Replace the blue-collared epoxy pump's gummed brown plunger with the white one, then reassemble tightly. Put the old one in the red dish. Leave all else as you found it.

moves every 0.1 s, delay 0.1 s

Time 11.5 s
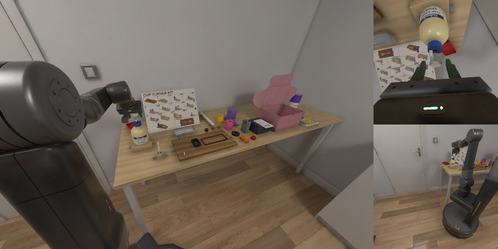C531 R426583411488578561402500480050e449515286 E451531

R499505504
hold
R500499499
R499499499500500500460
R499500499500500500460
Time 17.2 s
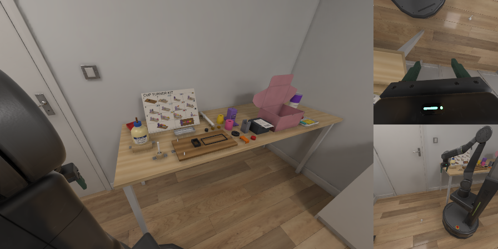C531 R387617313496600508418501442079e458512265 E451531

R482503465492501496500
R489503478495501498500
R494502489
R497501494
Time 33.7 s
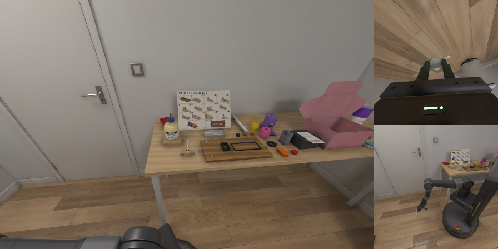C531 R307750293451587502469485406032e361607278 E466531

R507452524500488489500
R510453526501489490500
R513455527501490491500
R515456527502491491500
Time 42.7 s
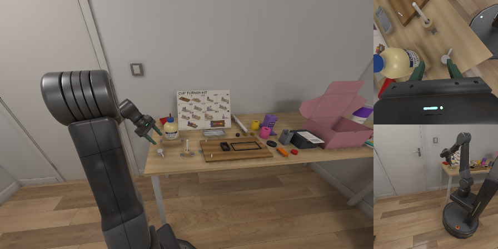C531 R459609394551586505457531415057e451520311 E466531

R503491506509516505500
R504491506508516505500
R504491506508516505500
R504491506508516505500
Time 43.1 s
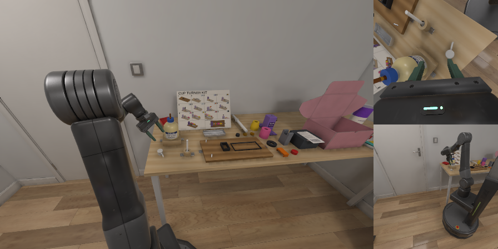C531 R461605397545589504435536433060e453520311 E466531

R503491507508516506500
R503491507507517506500
R504491507506517505500
R504492507506517505500
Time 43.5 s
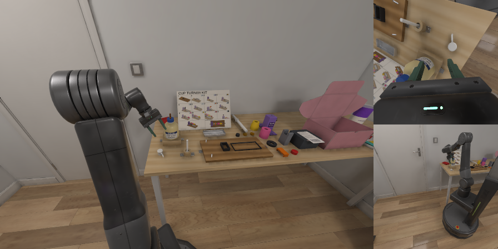C531 R462601400538592504417536457060e454520312 E466531

R504492506507517505500
R505492506506517505503
R504492507506517505500
R504492507505517505500
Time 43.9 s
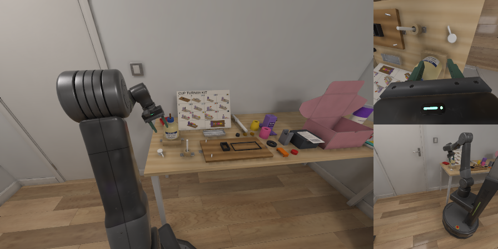C531 R464599403533594503408533480060e456520313 E466531

R504491507505518505500
R505492507505518505500
R505492507504517505500
R504492507504517505500
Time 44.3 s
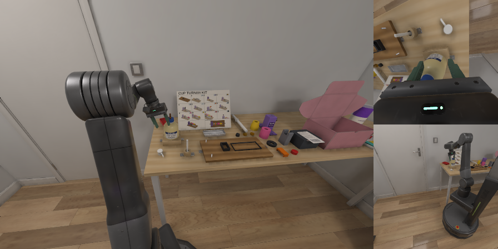C531 R465595406526597502404526508063e457521315 E466531

R504492507504518505500
R505492507504518505500
R505493507503518505500
R505492507503518505500
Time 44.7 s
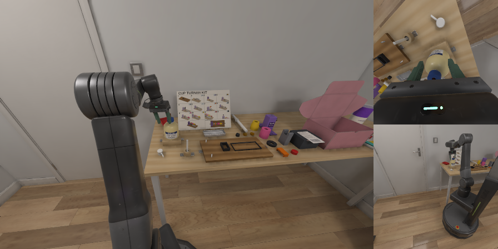C531 R468592411518598502409516538063e459522319 E466531

R504492507503518504500
R504492507502518505500
R505493507502518505500
R505492507502518505500
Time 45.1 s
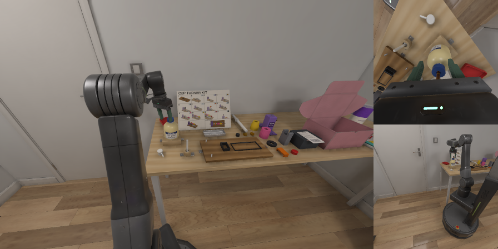C531 R470589414511599501423508563063e461523322 E466531

R504492506501518504500
R504492507501518504500
R505492508501518505500
R506491508500517505500
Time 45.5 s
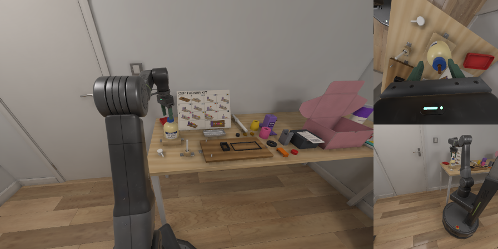C531 R471586417506600500440503580063e462525325 E466531

R505492507500513503500
R504494506500508502500
R503495503500504501500
R502497502500502501500
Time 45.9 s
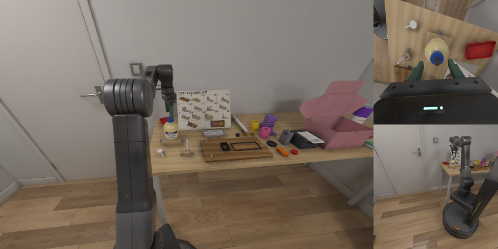C531 R474583421500600500458500591063e464527330 E466531

hold
hold
hold
hold
R500498498
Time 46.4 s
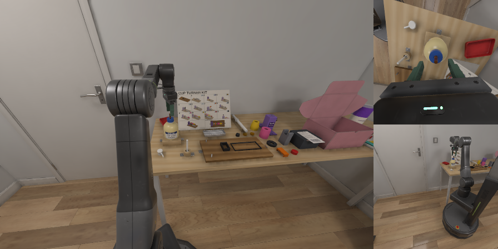C531 R474582422499600500459500591063e464528330 E466531

R499498497
hold
hold
hold
R500507499500500499497
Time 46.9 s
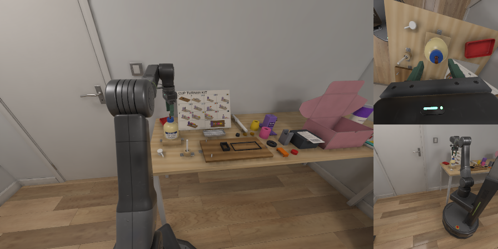C531 R474582421499600500459500591063e464527330 E466531

R500516499500501499494
R499522499
R499524499501500500492
R499521499
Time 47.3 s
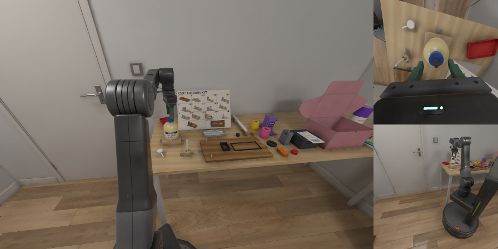C531 R474588422500600499459501591061e464528330 E466531

R499514499
R499507498
hold
hold
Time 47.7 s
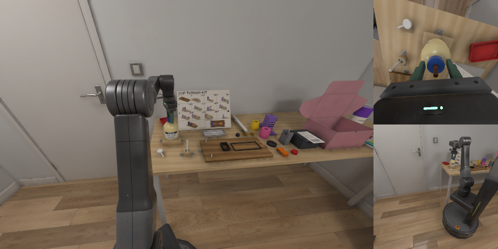C531 R474596422500600500459500591055e464528330 E466531

R500499499500500500460
R500499499500500500460
R500499499500500500460
hold
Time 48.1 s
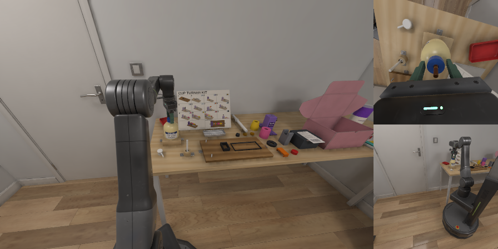C531 R474596422500600500459500591046e464528330 E466531

R500499498500500500460
R500499498500500500490
R500499498500500500490
R500499498500500500490
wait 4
R500499498500489500500
R500499498500476500500
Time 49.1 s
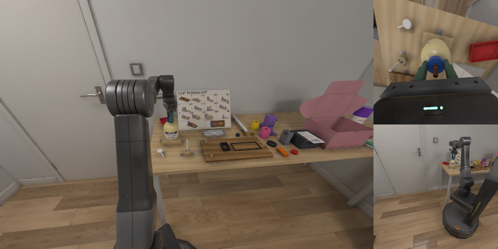C531 R474596422500600500457500591041e464528330 E466531

R500499498500462500500
R500499498500453500500
R500499498500449500500
R500499498500448500500
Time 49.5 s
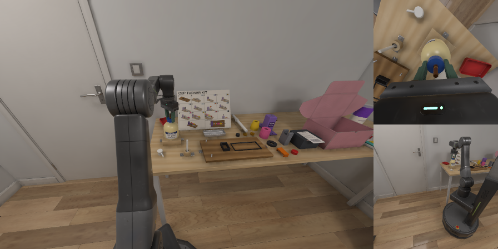C531 R474596422500600500414500552041e464528330 E466531

R500499498500448500500
R500499498500448500500
R500499498500448500500
R500499498500448500500
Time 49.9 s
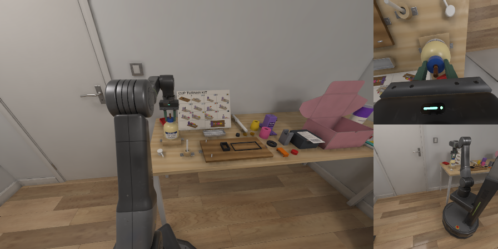C531 R474596422500600500403500476041e464528330 E466531

R500499498500449500500
R500499498500449500500
R500499498500448500500
R500499498500448500500
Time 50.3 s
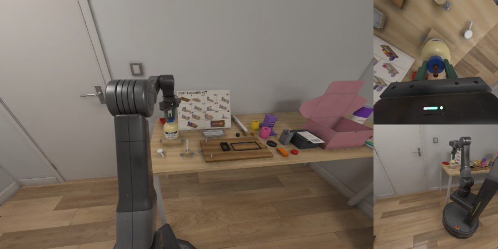C531 R474595422500600500447500415041e464528330 E466531

R500499498500448500500
R500499498500448500500
R500499498500448500500
R500499498500449500500
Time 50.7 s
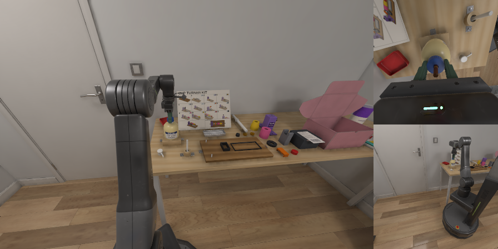C531 R474595422500600500513500401041e464528330 E466531

R500499498500449500500
R500499498500448500500
R500499498500448500500
R500499498500452500500
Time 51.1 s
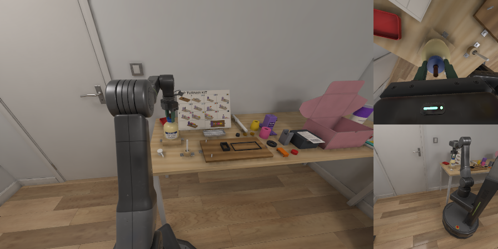C531 R474595422500600500578500438041e464528330 E466531

R500499498500470500500
R500499498500489500500
hold
hold
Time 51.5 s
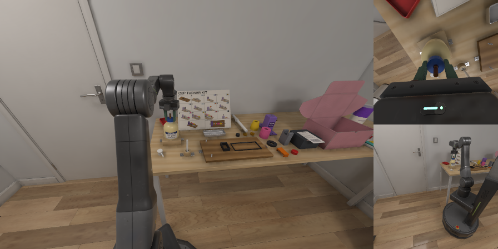C531 R474595422500600500598500479041e464528330 E466531

R500499498500500500510
hold
hold
hold
R500499499500503500500
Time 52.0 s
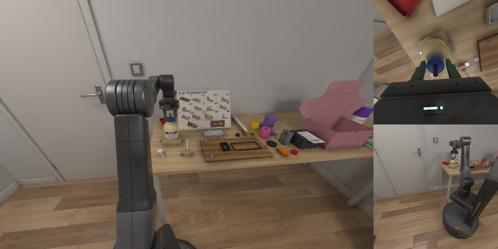C531 R474595422500600500598500479051e464528330 E466531

R500499499500521500500
R499499499501540500500
R499498499501549500500
R500499498500551500500
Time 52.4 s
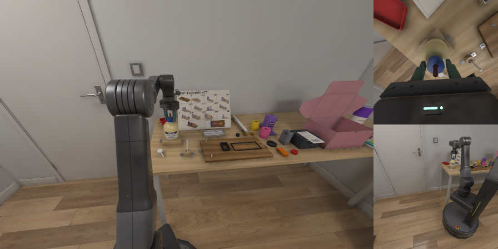C531 R474595422500600501576500435051e464528330 E466531

R500499498500551500500
R500499499500550500500
R500499499500550500500
R500499499500551500500
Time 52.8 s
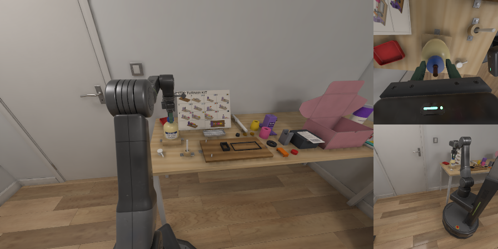C531 R474595422500600500509500400051e464528330 E466531

R499499498500551500500
R499499498500551500500
R500499499500551500500
R500499499500550500500
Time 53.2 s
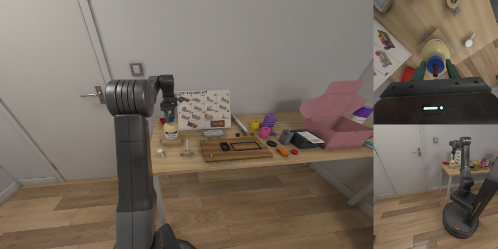C531 R474595422500600500444500417051e463528330 E466531

R500499499500550500500
R500498498501551500500
R500499498501551500500
R499499498500551500500
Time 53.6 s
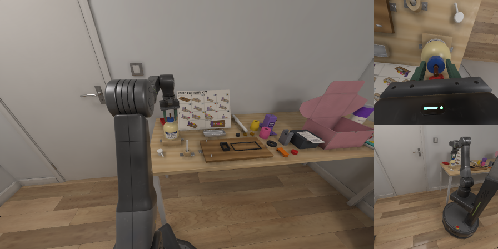C531 R474595422500600501401500489051e464527330 E466531

R499499499500551500500
R500499499500550500500
R500499499500550500500
R500499499500551500500
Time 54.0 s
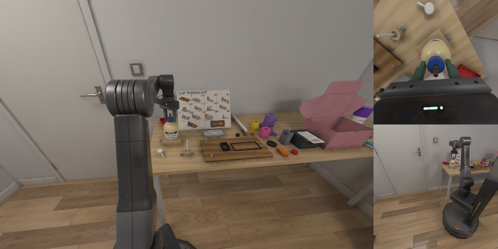C531 R474595422500600500416500554051e463528330 E466531

R500499498501551500500
R500499498501551500500
R500498498500551500500
R499499499500547500500
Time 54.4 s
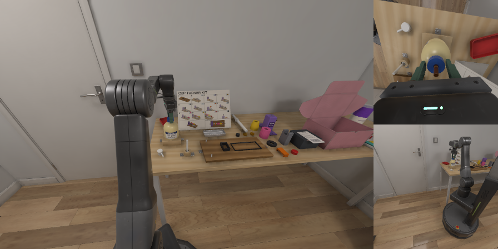C531 R474595422500600500487500599051e464528330 E466531

R499499499501529500500
hold
hold
R500499499500500500460
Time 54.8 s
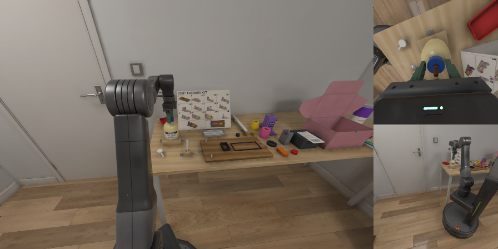C531 R474595422500600500513500599051e463528330 E466531

R500499499500500500460
R500499498500500500460
R500499498
hold
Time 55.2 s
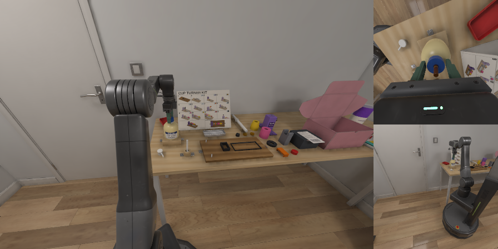C531 R474595422500600500513500599045e463528330 E466531

R500499499500500500460
R500499498500496500490
R500499498500478500490
R500499498500460500490
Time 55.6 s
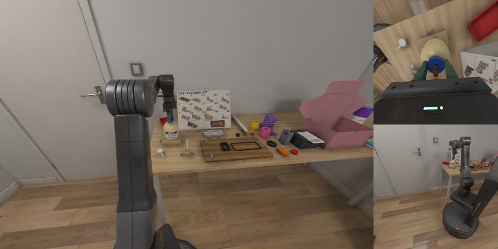C531 R474595422500600500499500600041e464528330 E466531

R500499498500451500500
R500499498500449500500
R500499498500449500500
R500499498500449500500
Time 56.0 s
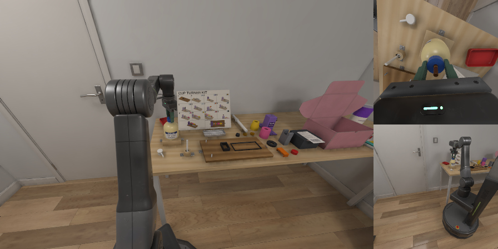C531 R474595422500600500438500579041e464528330 E466531

R500499498500448500500
R500499498500448500500
R500499498500449500500
R500499498500449499500
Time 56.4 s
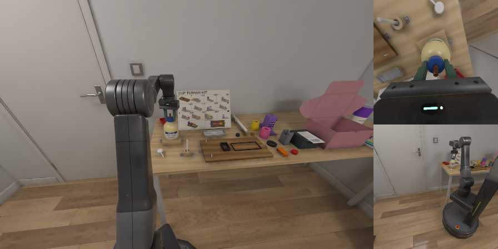C531 R474595422500600500400500503041e464528330 E466531

R500499498500449499500
R500499498500449500500
R500499498500449499500
R500499498500448499500
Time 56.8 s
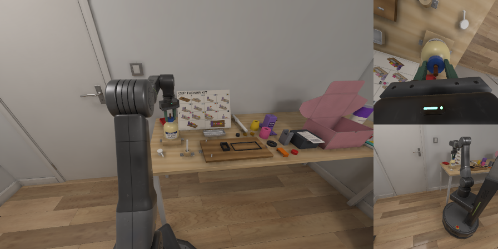C531 R474595422500600500426500433041e464528330 E466531

R500499498500448500500
R500499498500449499500
R500499498500449499500
R500499498500449500500
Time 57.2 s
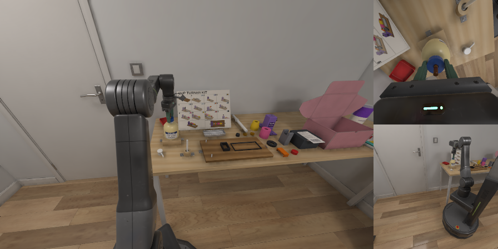C531 R474595422500600500494500400041e464528330 E466531

R500499498500449500500
R500499498500449500500
R500499498500448500500
R500499498500448500500
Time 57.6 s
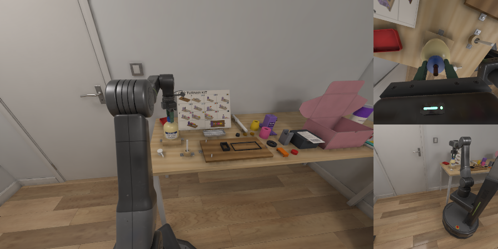C531 R474595422500600500566500425041e464528330 E466531

R500499498500449500500
R500499498500453500500
R500499498500470500500
R500499498500489500500
